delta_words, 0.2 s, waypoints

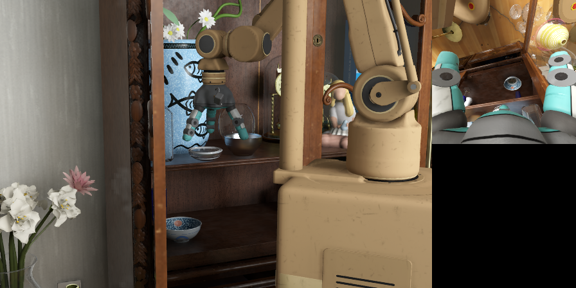R -5 207 1366, 0 100 0, -92 0 39, 133, tips 0 -80 120, 70 40 120, -70 40 120. Camera 1162, 0 17 98, 100 0 0

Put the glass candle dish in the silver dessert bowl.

R down 38
